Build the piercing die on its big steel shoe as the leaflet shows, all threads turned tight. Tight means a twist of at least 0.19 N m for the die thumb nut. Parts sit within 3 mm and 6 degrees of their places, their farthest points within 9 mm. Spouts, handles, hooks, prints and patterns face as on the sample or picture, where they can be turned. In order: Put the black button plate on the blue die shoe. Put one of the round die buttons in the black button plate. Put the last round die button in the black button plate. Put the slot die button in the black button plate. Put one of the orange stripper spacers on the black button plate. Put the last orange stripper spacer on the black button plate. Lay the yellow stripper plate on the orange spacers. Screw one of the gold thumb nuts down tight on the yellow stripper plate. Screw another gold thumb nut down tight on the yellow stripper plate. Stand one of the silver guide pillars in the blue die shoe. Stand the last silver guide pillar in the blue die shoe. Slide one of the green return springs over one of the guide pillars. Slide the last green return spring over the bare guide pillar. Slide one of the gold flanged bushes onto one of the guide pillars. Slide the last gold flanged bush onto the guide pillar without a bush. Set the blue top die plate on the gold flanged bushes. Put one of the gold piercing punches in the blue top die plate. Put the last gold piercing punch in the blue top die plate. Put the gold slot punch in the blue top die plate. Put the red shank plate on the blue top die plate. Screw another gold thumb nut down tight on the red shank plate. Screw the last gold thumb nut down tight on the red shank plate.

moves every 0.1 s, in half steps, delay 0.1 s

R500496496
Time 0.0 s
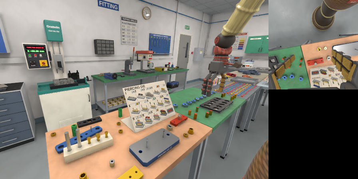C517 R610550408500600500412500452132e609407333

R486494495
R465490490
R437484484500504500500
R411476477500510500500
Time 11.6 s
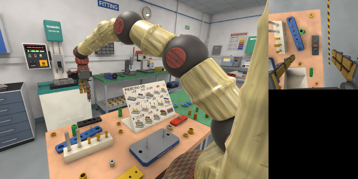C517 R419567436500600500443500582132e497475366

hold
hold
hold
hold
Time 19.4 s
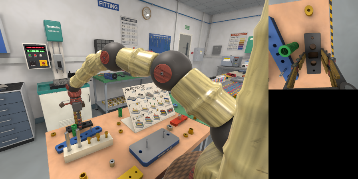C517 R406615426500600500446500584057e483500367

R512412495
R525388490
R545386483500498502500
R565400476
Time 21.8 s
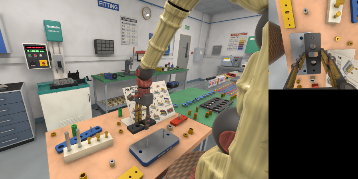C517 R513588389499600501440499580056e549440328

R575510474
R549516483
R524516493
R508508498
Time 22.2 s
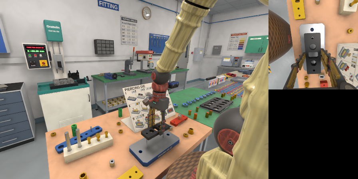C517 R529591384499600501440499580056e555439324

R502500500
hold
R502492498
hold
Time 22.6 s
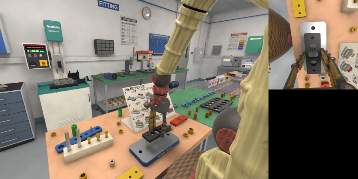C517 R530594384500600500440500580056e554440326

hold
hold
R502494500
R502494500
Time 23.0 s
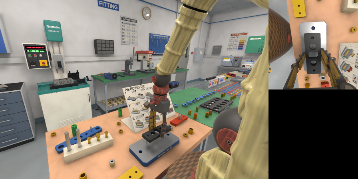C517 R530594384500600500440499580056e554440326

R502494500
hold
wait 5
R498492502
R494492504
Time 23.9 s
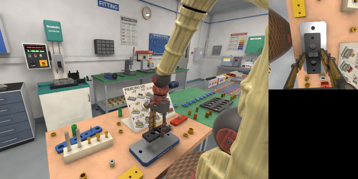C517 R530594384500600500440499580056e554440326

R496496504
R500502502
R502514500
R502524498
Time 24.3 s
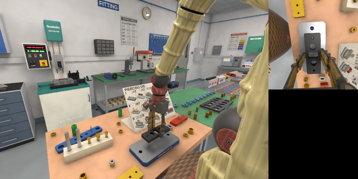C517 R529595385500600500440500580057e553441328

R502532498
R500532500500498500500
R502530498
R502526498
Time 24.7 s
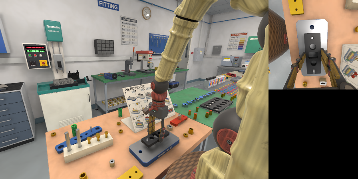C517 R529603385500600500440500580057e550444334

R502516498
R500506498
R502498498
R502496498
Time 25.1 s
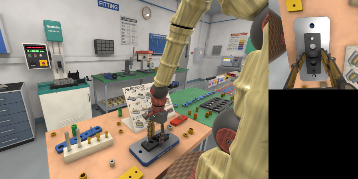C517 R529609385500600500440500580057e548447339

hold
hold
hold
R502500498500500500511
hold
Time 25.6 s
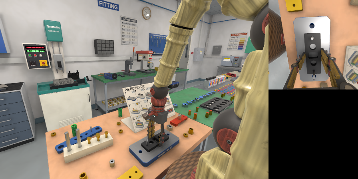C517 R529609385500600500440500580057e548447339

hold
hold
hold
hold
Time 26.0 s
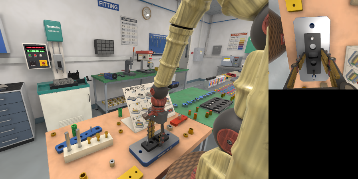C517 R529609385500600500440500580058e548447339

R502498498
hold
R502486498
R502466498
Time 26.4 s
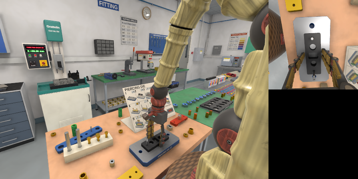C517 R529609385500600500440500580068e548447340

R492442494
R475422485
R452422473500498500471
R430440460
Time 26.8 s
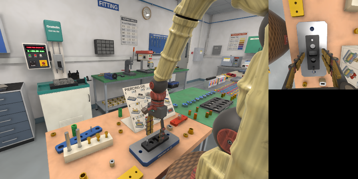C517 R526599383500600501440500580068e551442330

R415464451
R407482447498498500500
R405494447
R405502445
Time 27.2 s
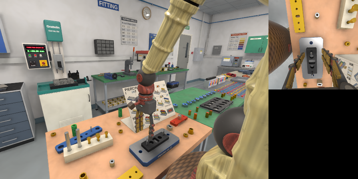C517 R509590374501600501438500579065e550439321

R407506445498498504500
R407510445
R409520447
R413532451
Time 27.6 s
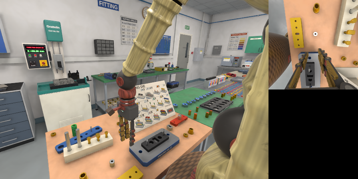C517 R490591362501600501437500578039e541441321

R432542462
R461544476
R483538487
R498526494
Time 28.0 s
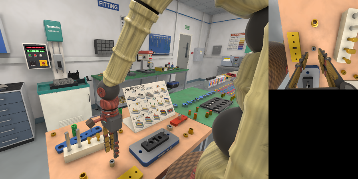C517 R475599354501600501437500578039e529445323

R502512498498498502500
R504504500
R502502500
hold
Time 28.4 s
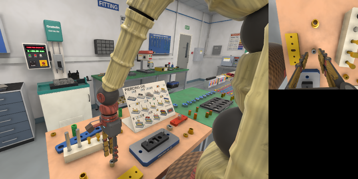C517 R474603354500600500437500577039e526447325

hold
R502498500
hold
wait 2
R502510500
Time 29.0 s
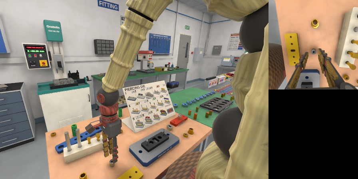C517 R474604354500600500437500577039e526448325

R502524502
R502528502
R502522502
R504516500
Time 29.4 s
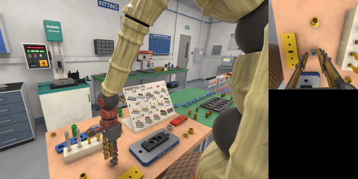C517 R474609354500600500437500577039e523450327

R504508498
R502502498
R502498500
hold
